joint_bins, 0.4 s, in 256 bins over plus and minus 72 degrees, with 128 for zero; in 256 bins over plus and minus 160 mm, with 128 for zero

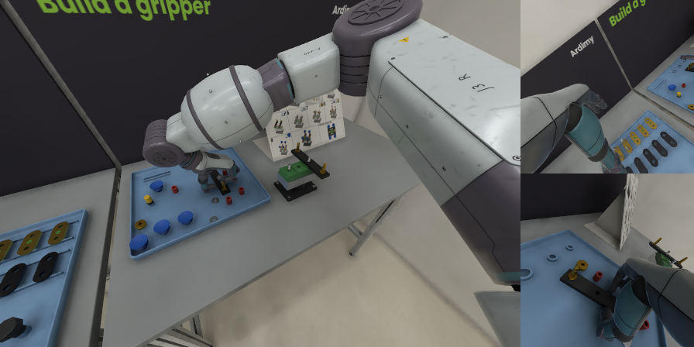R joints 138 14 -116 103 86 -99 157, 682 -1 4, 0 0 -100, 31 -95 0, 21, tips 24 29 134, 25 87 134, 9 55 93. L joints 44 82 37 115 88 -104 21, 505 547 357, 0 0 -100, -100 0 0, 119, tips 21 14 152, 30 -130 154, 6 -130 154. Torso joints 363. Base. Head -15 42. Camera 238 -22 440, 72 -19 -67, -26 -97 0

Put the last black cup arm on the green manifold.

128 128 128 128 128 128 128 30 128 132 128 129 125 128 128 128 128 128 128 128 128 128 128 128 255 128 128 128 128 128 128 128 128 128 128 128 128 128 128 128
